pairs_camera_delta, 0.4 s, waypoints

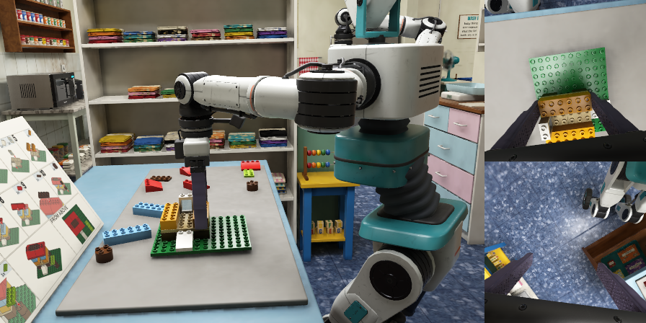R 372 -264 1557, 3 97 25, -62 21 -75, 128. L -85 108 877, 3 97 25, 7 25 -97, 95. Base. Camera 1222, -3 -97 -25

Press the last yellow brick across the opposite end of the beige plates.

R: position x=+0 y=+0 z=+0 | L: position x=+0 y=+6 z=+1 rotation rx=+0.0 ry=+0.0 rz=+0.1 grip=-10 | base forward=+0 left=+0 turn_left=+0.0
